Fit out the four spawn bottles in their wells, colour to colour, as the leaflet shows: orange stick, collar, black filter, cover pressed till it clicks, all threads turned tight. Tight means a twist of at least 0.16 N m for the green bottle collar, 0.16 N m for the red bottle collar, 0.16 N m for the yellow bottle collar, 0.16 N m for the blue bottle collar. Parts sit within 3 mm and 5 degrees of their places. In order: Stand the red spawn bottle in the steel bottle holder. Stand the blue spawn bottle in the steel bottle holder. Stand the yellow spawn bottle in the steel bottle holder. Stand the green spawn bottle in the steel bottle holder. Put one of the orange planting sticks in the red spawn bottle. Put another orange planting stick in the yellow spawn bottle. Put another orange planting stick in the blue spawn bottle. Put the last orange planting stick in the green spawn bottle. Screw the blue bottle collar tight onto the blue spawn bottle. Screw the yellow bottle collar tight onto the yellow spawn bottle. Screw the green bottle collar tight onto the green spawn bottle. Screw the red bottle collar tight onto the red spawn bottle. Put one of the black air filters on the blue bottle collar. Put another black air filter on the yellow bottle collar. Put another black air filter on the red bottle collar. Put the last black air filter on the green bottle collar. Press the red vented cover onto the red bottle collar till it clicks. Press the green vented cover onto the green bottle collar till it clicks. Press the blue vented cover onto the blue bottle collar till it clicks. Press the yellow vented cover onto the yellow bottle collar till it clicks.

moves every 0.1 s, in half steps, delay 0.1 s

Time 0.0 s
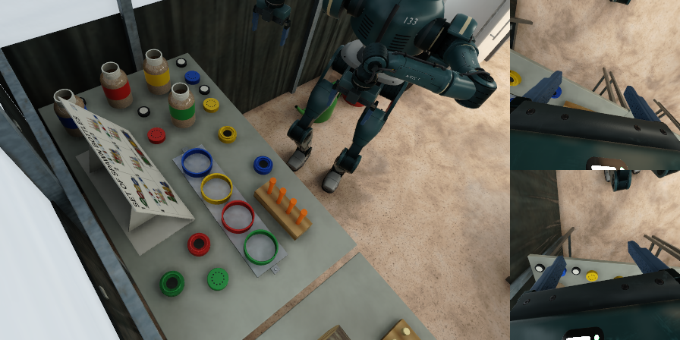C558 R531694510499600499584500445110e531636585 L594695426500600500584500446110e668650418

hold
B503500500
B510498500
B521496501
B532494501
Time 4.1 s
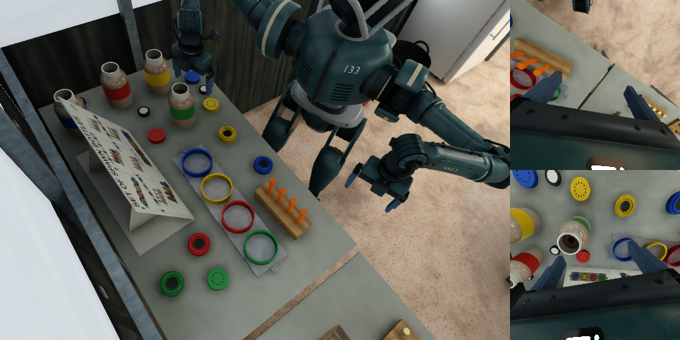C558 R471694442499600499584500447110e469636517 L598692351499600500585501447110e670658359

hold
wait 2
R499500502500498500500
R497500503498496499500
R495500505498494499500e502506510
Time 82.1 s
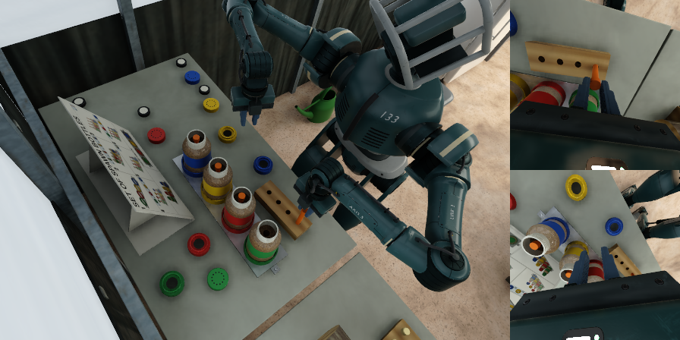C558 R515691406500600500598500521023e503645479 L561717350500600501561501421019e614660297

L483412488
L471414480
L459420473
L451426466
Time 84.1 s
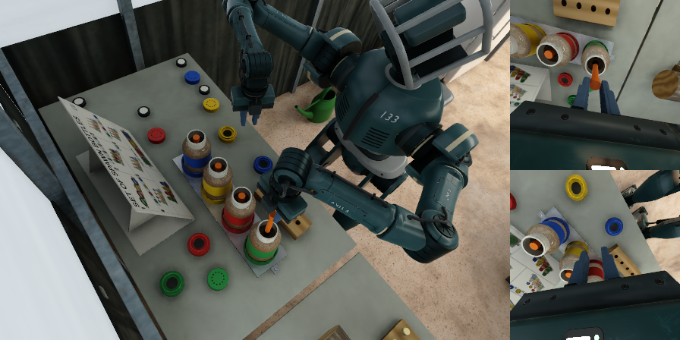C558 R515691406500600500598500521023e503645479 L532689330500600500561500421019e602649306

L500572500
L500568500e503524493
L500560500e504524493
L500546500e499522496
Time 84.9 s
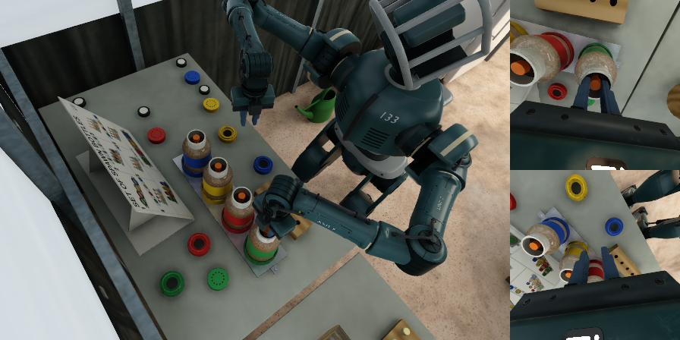C558 R515691406500600500598500521023e503645479 L532711330500600500561500421019e602658304

hold
L500500500500500500504
hold
R506512501 L500488500
R516536500 L500468500
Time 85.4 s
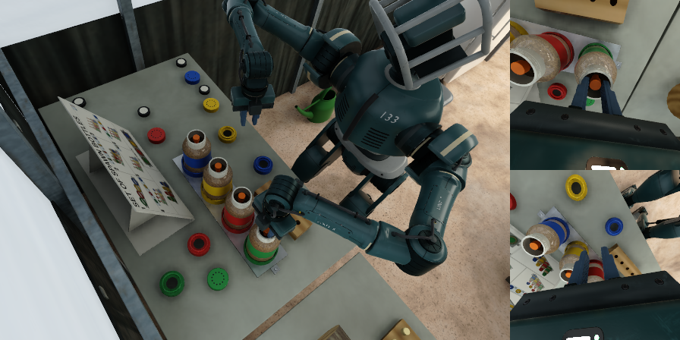C558 R515691406500600500598500521023e503645479 L532711330500600500561500421023e602658304

R527560500500500500540 L503452495
R536580498500500500540e489522490 L512448483
R543592498500500500540e490522482 L524450463
R545594498498500500540e489524480 L538452442
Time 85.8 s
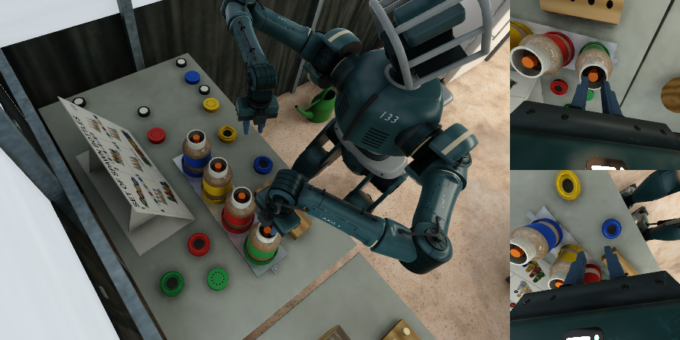C558 R520703406500600500598500521038e502649478 L533702328500600500561500421023e604654304

R545594498498500499539 L547456429
R545592498 L550460426
R541584499 L550466426
R533568498 L550468424
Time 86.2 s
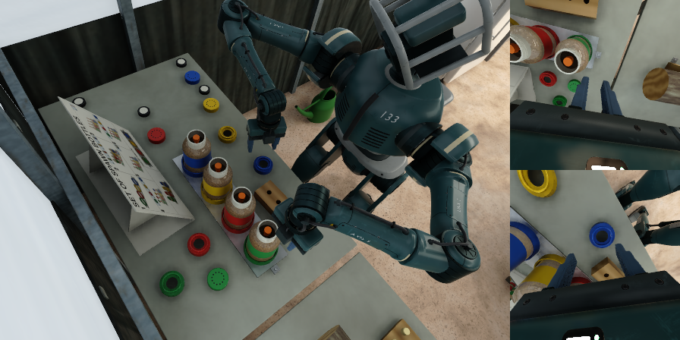C558 R531727405500600500598500521078e499658470 L544691312499600500561500421023e618651298

R520544499 L551470422e552490486
R508520500 L551470422
L547474431
L538482444
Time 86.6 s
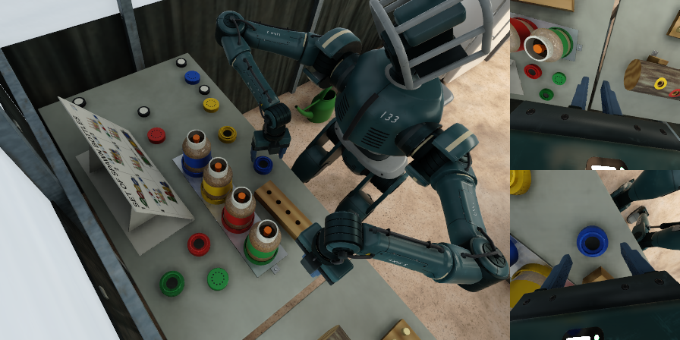C558 R535735405500600500598500521086e498661467 L554685298499600500561501421023e626650295

L524488463
hold
L501498498
hold
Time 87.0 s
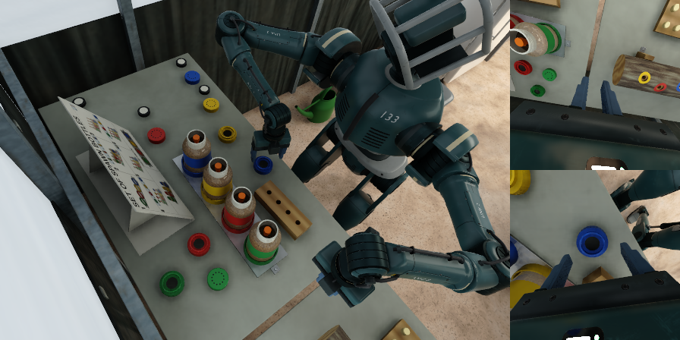C558 R535735405500600500598500521086e498661467 L560682289500600500561500421023e631650294

hold
R496514501
R492532502
R494546501
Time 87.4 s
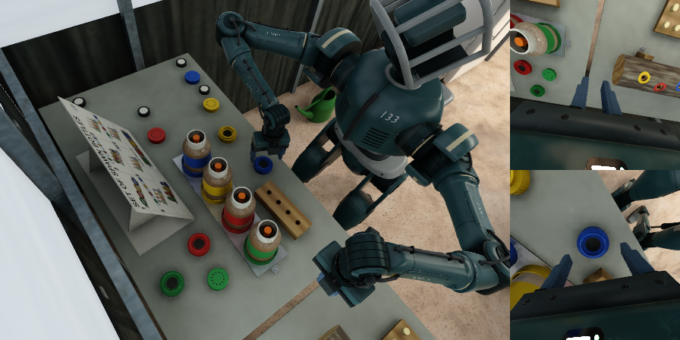C558 R534738405500600500598500521086e498662467 L560682289500600500561500421023e631650294

R498550500e498520490
R500544500
R500534500 L500502500
R500520500
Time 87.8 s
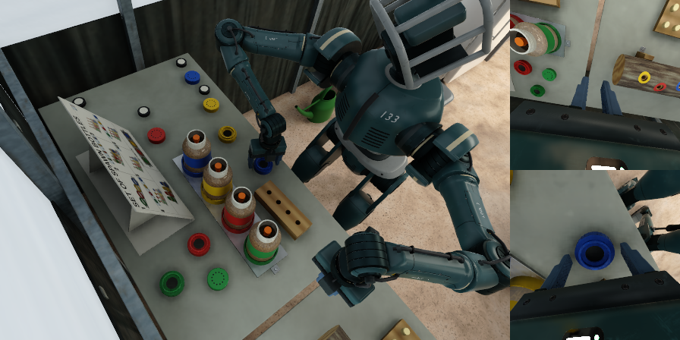C558 R533748405500600500598500521086e497667465 L560682289500600500561500421023e631650294

hold
hold
R500498500500500500464
hold
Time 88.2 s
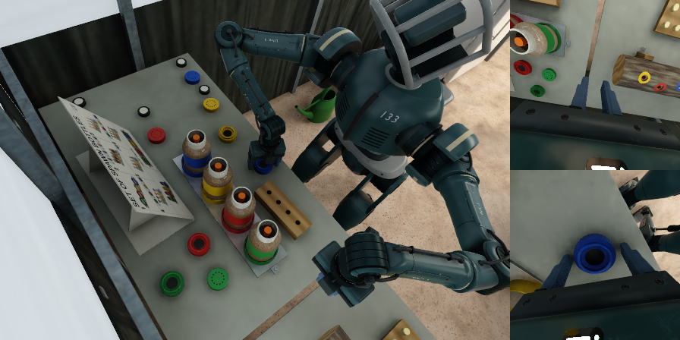C558 R533748405500600500598500521082e497667465 L560682289500600500561500421023e631650294

hold
hold
hold
hold
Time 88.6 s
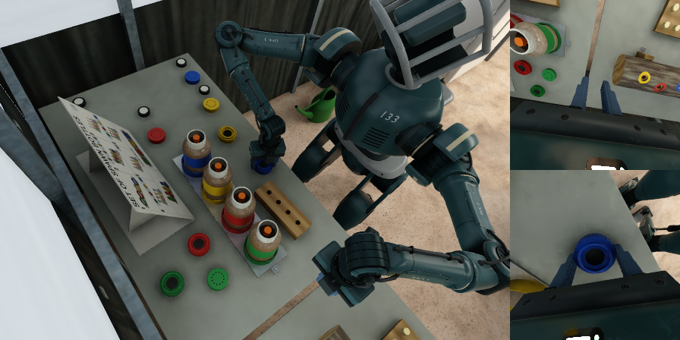C558 R533748405500600500598500521065e497667465 L560682289500600500561500421023e631650294

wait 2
R498474500500498500500
R492446500500490500500
R473426500500468500500
R452416499500442500500
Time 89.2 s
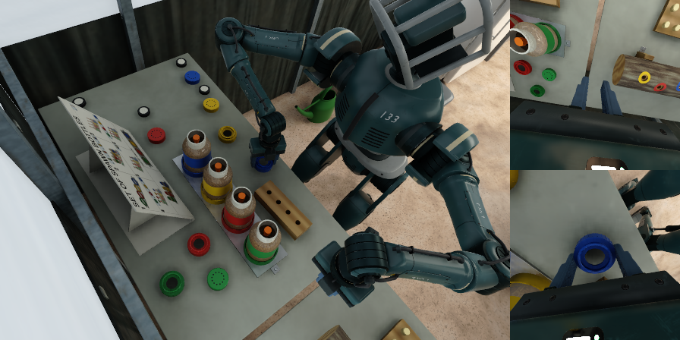C558 R532743405500600500597500524065e498664467 L560682289500600500561500421023e631650294

R436416499500422500500
R428422499500412500500
R423426498500404500500e511472530
R421428498500400502500e509478522
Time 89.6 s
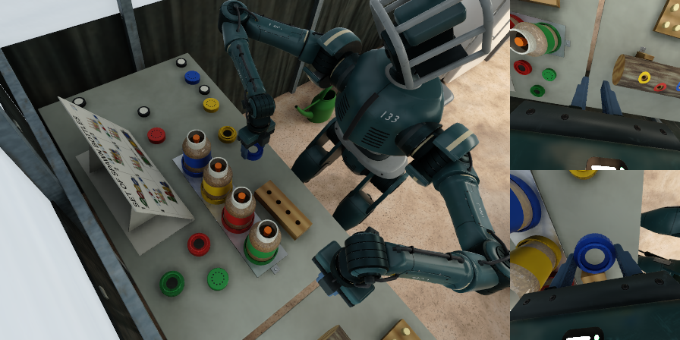C558 R518722405501600500564500577065e500655478 L560682289500600500561500421023e631650294

R419432499500398502500e507484513
R418436499500398500500e506484507
R417442497500396500500
R417450497500396500500
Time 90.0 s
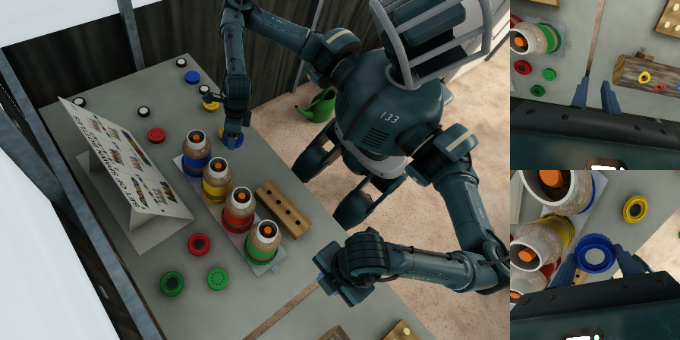C558 R500707405500600500494500600065e502652480 L560682289500600500561500421023e631650294

R417460497500396500500
R421470498500400500500e496498484
R432482500500414500500e496498484
R448490498500432502500e497500486
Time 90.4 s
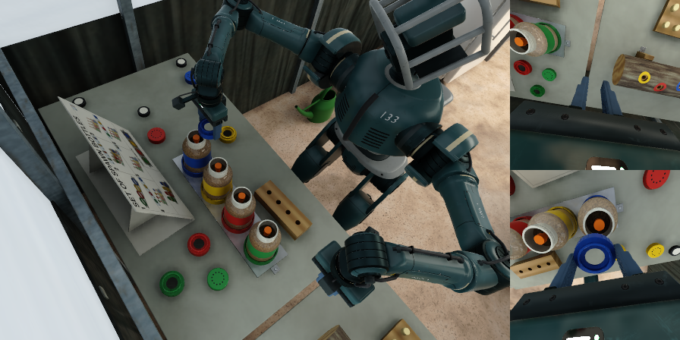C558 R485700405501600500433500574065e501652477 L560682289500600500561500421023e631650294

R471498499500462502500e498502490
R490500500500486500500e500502498
Re500500500
hold
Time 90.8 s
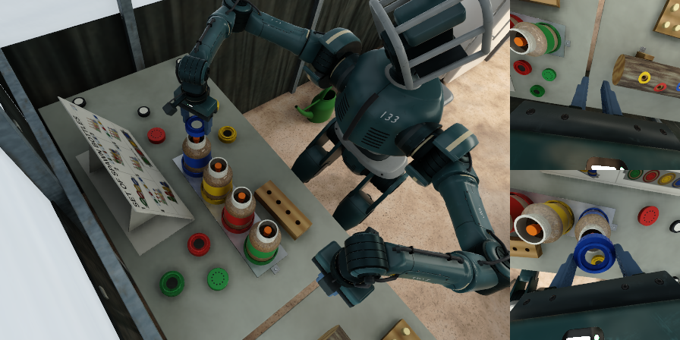C558 R477698405500600500413500549065e500652475 L560683289500600500561500421023e631650294

R501502498
R500514490
R498528484
R497536488
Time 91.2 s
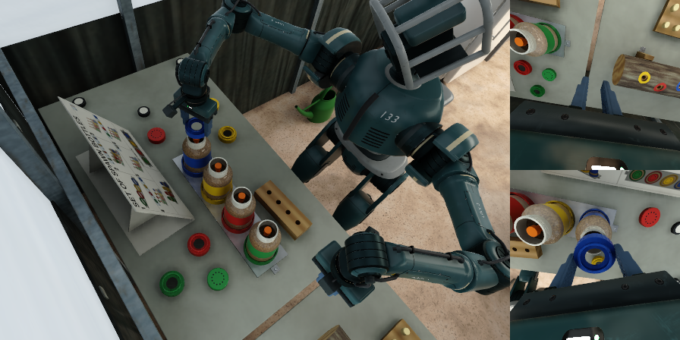C558 R477701403500600501413500549065e500653474 L560682289500600500561500421023e631650294

R499538496
R502536501498500500500
R500528502
R500518500
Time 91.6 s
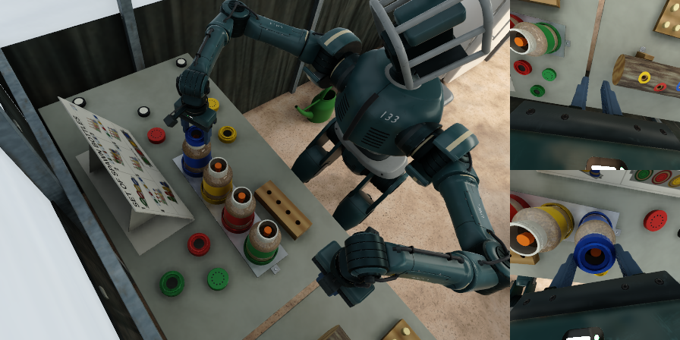C558 R477708403500600500413500549065e499655474 L560682289500600500561500421023e631650294

hold
hold
R502510500500536500500e500498500
R502512500500572500500e502492500
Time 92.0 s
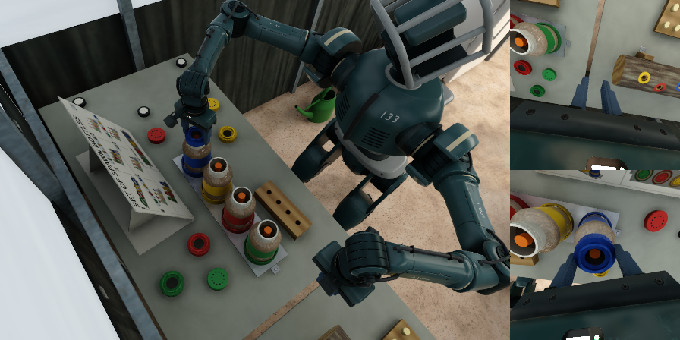C558 R477708403499600500418500558065e499656474 L560682289500600500561500421023e631650294

R502512500500594500500
R502512500502608500500
R502512500502614500500
R502512500502616500500e500496498
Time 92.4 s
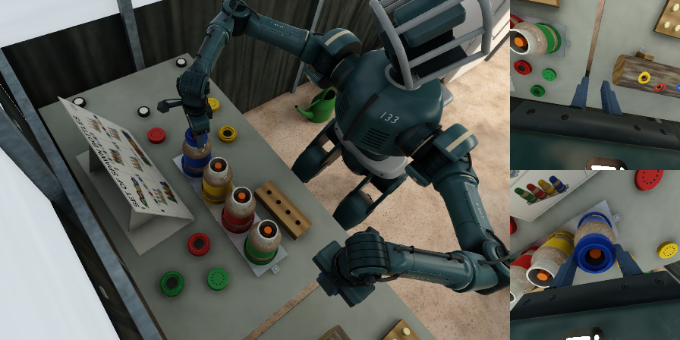C558 R477708403499600500471500596065e500655474 L560682289500600500561500421023e631650294

R500512500502616500500e501490498
R500512502502614500500e501492498
R500512502502616500500e500498498
R502512501502616500500e500498498
